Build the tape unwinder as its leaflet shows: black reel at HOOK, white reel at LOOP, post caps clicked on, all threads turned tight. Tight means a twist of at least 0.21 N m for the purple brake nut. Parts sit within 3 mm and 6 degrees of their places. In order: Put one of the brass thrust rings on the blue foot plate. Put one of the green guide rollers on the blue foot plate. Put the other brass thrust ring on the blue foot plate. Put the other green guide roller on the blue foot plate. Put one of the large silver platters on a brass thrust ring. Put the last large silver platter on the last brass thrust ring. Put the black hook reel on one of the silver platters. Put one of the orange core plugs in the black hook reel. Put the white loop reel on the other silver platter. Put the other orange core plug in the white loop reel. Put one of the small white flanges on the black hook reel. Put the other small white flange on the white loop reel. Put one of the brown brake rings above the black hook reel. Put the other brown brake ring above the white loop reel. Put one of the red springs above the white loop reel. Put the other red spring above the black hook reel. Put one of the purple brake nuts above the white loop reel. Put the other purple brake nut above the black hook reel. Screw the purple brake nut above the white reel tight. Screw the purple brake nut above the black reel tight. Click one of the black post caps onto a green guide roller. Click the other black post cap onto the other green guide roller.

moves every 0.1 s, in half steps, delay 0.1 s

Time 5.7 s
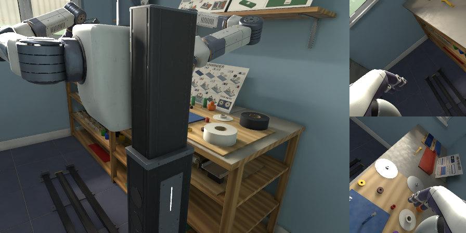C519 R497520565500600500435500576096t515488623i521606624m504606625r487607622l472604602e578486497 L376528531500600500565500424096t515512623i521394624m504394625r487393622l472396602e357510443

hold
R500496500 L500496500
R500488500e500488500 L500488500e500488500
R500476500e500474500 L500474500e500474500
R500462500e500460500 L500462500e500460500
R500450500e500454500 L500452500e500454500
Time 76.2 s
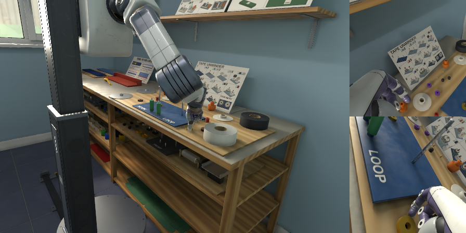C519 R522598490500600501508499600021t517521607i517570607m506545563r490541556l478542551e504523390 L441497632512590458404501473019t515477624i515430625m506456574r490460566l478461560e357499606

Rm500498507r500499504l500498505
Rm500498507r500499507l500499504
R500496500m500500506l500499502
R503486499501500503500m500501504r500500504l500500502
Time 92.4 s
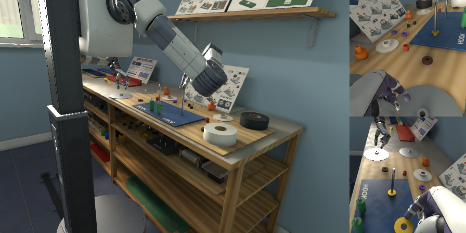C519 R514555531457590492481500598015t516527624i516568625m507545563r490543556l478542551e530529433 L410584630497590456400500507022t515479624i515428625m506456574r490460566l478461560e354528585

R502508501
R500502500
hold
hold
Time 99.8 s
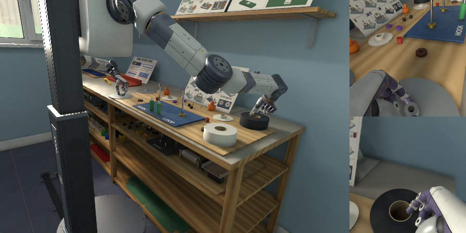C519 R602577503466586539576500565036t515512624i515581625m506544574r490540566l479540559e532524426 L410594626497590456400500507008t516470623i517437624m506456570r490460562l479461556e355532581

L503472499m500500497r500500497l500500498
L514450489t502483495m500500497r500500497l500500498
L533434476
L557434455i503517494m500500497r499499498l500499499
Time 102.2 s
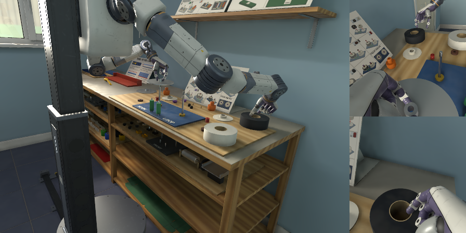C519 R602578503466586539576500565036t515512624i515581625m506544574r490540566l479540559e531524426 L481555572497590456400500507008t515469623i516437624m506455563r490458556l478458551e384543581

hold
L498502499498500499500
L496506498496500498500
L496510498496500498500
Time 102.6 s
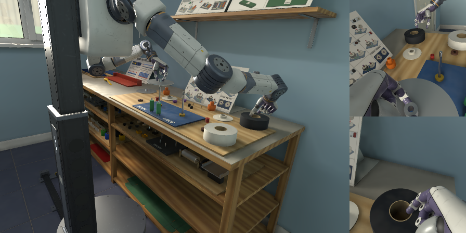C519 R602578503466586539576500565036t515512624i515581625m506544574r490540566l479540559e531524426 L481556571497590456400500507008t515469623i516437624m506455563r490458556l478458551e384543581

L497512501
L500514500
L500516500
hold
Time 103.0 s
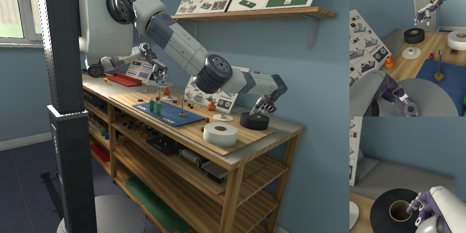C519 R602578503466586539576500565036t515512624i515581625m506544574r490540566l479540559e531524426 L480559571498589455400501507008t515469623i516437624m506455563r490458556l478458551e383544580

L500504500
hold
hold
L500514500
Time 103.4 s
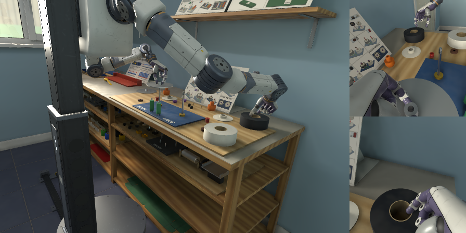C519 R602578503466586539576500565036t515512624i515581625m506544574r490540566l479540559e531524426 L480560571498589455400501507008t515469623i516437624m506455563r490458556l478458551e382544579

L500534500
L500564500
L500586500
L500596500
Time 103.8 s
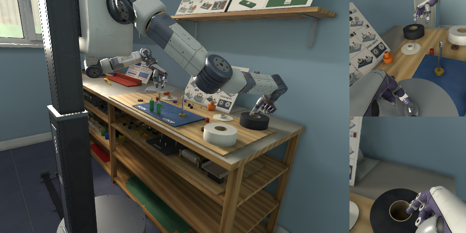C519 R602578503466586539576500565036t515512624i515581625m506544574r490540566l479540559e531524426 L480568571498589455400501508008t515469623i516437624m506455563r490458556l478458551e381545578

L500588500500500500500
L500574500t502483495r500499500
L500558500
L499538502
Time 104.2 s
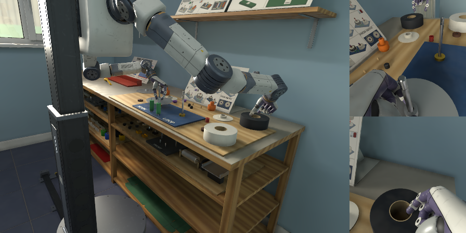C519 R602578503466586539576500565036t515512624i515581625m506544574r490540566l479540559e531524426 L480585571497589454400501508008t515469623i516437624m506455563r490457556l478458551e380548573

L498524499t502487496i502513496
Lt501496499i501504499
Lt500501500i500499500
L500498500t500503500i500497500
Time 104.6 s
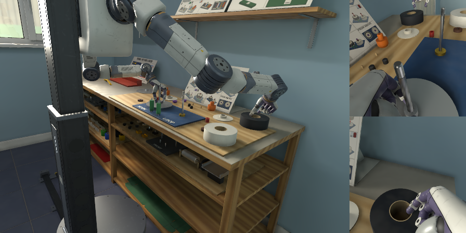C519 R602578503466586539576500565036t515512624i515581625m506544574r490540566l479540559e531524426 L480589571498589455400501508009t515470624i516436625m506455563r490457556l478458551e380548571

L500496500t500504500i500497500
L500484500e501502498
L498470504t501504500m500501503r500501502l500501501
L491454522500496500500i500498500m500501506r500500504l501502505
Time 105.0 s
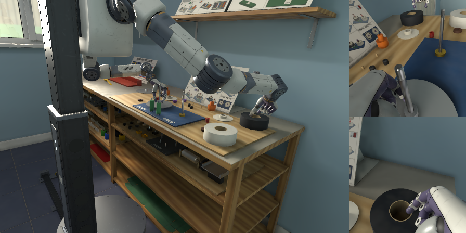C519 R602578503466586539576500565036t515512624i515581625m506544574r490540566l479540559e531524426 L480587571497589455400501508015t514474624i516433625m506455563r490457556l478458551e380549571

L481446551500490500500t500504501i499496501m500500506r500501504l500501504
L469460581500482500500m500500506r500503504l501502504
L462480600500476500500m500500505r500503504l500501504
L457496609500472500500t500501500i500499500m500501504l501501504
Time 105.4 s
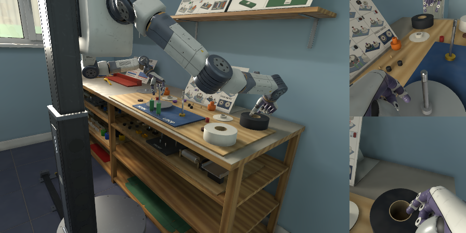C519 R602578503466586539576500565036t515512624i515581625m506544574r490540566l479540559e531524426 L476579582501589455400501499021t515478624i515429626m507456571r490460562l479461556e377546575

L457498613500468500500m500500502r500500502
L457500613500466500500r500500502
L457500613502466501500
L456502612502464501500r500499501
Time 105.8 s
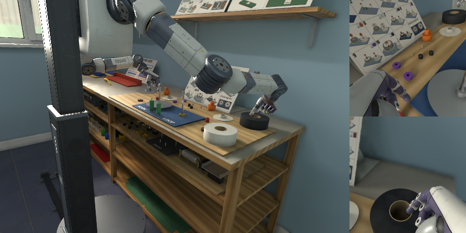C519 R602578503466586539576500565036t515512624i515581625m506544574r490540566l479540559e531524426 L468578605511589456403501478021t515479624i515428626m507456574r490461565l479461559e371542578

L456500612501464503500r500499501e489490508
L456502610499464502500e495492509
L459500609502464501500
L458502611502464501500
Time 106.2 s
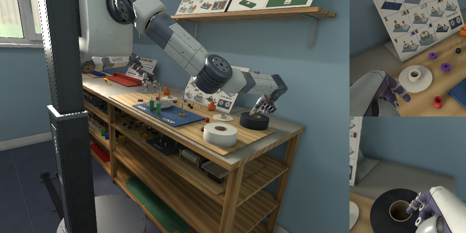C519 R602578503466586539576500565036t515512624i515581625m506544574r490540566l479540559e531524426 L459579630522589461412500452021t515479624i515428626m507456574r490460566l479461559e368539581

L456500610502464501500
L456500610502464501500
L458500611502466501500
L459504609502468501500
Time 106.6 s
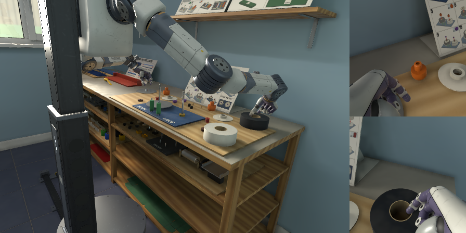C519 R602578503466586539576500565036t515512624i515581625m506544574r490540566l479540559e531524426 L452579649530589466425500434021t515479624i515428626m507456574r490460566l479461559e369537584

L461506610502468501500
L465512603502472501500
L471518591501476503500
L485526560501484503500
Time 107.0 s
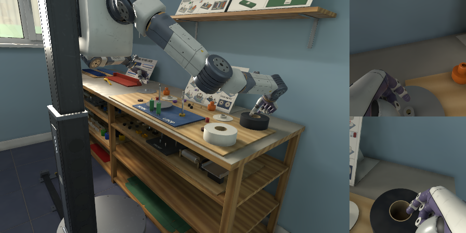C519 R602578503466586539576500565036t515512624i515581625m506544574r490540566l479540559e531524426 L444580670536589473439500421021t515479624i515428626m507456574r490460566l479461559e374533591

L498528530
hold
L502506501
hold
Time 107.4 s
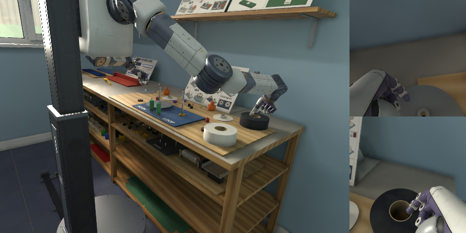C519 R602578503466586539576500565036t515512624i515581625m506544574r490540566l479540559e531524426 L444584676536590475443500418021t515479624i515428626m507456574r490460566l479461559e380531594

L500502500500500500500
R500500500
hold
L504506497
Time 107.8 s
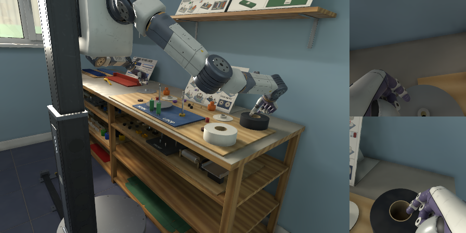C519 R602578503466586539576500565036t515512624i515581625m506544574r490540566l479540559e531524426 L443585676536590475443500418021t515479624i515428626m507456574r490460566l479461559e380531594

L508516493
L512528490
L514536489
L516534490
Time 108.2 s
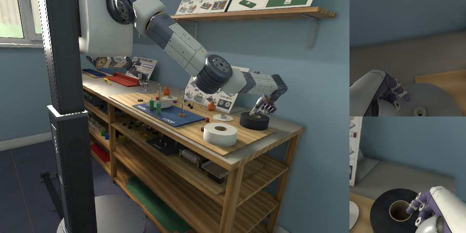C519 R602577503466586539576500565036t515512624i515581625m506544574r490540566l479540559e531524426 L445589675536590475443500418021t515479624i515428626m507456574r490460566l479461559e382533593

L514528491
L510520494
L505514496
L503510499t500488500i500512500
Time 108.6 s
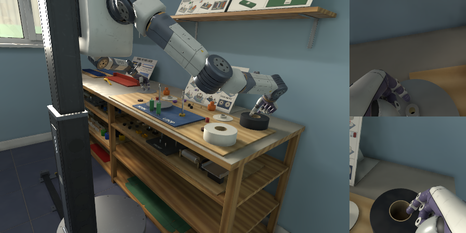C519 R602578503466586539576500565036t515512624i515581625m506544574r490540566l479540559e531524426 L448593673536590475443500418021t515479624i515428626m507456574r490460566l479461559e384534593

Lt501495499i501506499
Lt500497500i500505500
L501502498t500497499i500505499
Lt501488498i502513497m500500498r500500498l500499499
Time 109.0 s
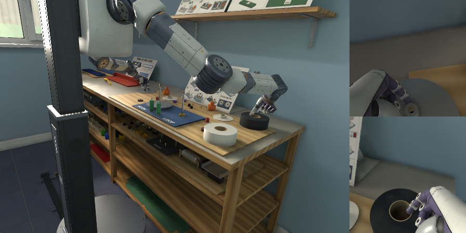C519 R602578503466586539576500565036t515512624i515581625m506544574r490540566l479540559e531524426 L448594673536590475443500418012t515473624i515435625m507456574r490460566l479461559e385534593

Lt501481494i503519493m500500497r500500497l500500497
L500494500t502480493i504520492m500500497l501500497
L500482500t501487496i502513495m500500497r500500497l501500497
L504460493501502498500t501493499i500508498m500500497r500500497
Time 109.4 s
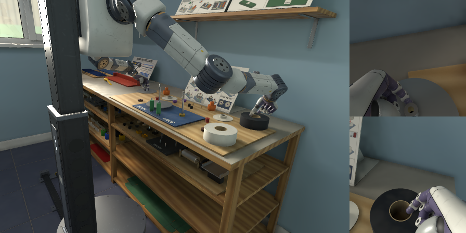C519 R602578503466586539576500565036t515512624i515581625m506544574r490540566l479540559e531524426 L448594673536590475443500418008t515470624i517438625m507456571r491460563l479461556e385534593

L512438477501504498500t502491498i500510497m500500497l500500498
L523426451501510498500t502491498i501509498m500500497r499500497l500500498
L535426428500520500500t502488497i502511497m500500497l500499498
L542434414500530500500t501486496i502513496m500500497r500499497l500499498
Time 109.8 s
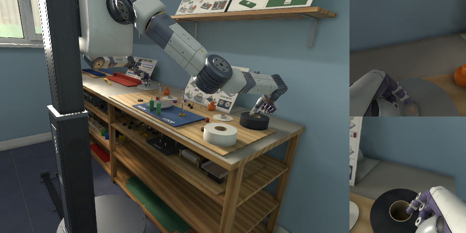C519 R602577503466586539576500565036t515512624i515581625m506544574r490540566l479540559e531524426 L451583667535590474440501420009t516471624i516438625m507456567r490460559l479461554e379535591

L547440409498536499500t501484495i502515494m500500497
L550444404498538499500t502482494i503517493m500499498l500499499
L548446403498538499500t502480494i503519493m500499498r500499499l500499499
L549448401498540499500i503518493
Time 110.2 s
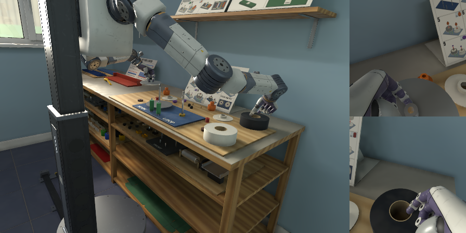C519 R602578503466586539576500565036t515512624i515581625m506544574r490540566l479540559e531524426 L460571648528590467423500436008t515470624i516439625m507455563r490459557l479459552e374535588

L549450401498542499500r499499499l500499499
L551454401498542499500r499499499
L552458403500542500500
L553460401500542500500
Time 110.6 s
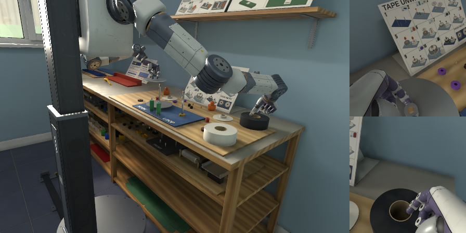C519 R602578503466586539576501565036t515512624i515581625m506544574r490540566l479540559e531524426 L470561626516590460407500463008t515470624i515439625m507455563r490458556l478458551e376535589

L551462402498542499500
L549466401498542499500
L549468401498542499500
L551470402498542499500
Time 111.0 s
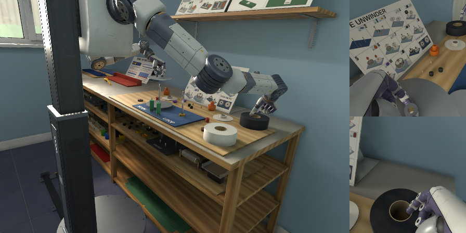C519 R602578503466586539576501565036t515512624i515581625m506544574r490540566l479540559e531524426 L479555607504590456400500490008t515470624i515438625m507455563r490458556l478458551e384536591

L551474401500542500500
L552476399500542500500
L552478396500542500500
L551482398498540499500
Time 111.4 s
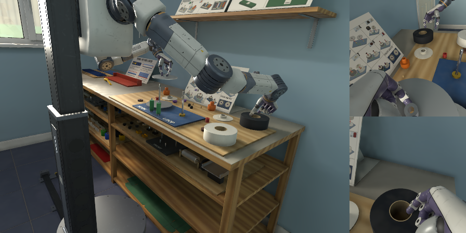C519 R602578503466586539576501565036t515512624i515581625m506544574r490540566l479540559e531524426 L489550587492590457402500519008t516470624i515438625m507455563r490458556l478458551e397536591

L552486396498540499500
L552488394500540500500
L554488391500542500500
L554492391500540500500
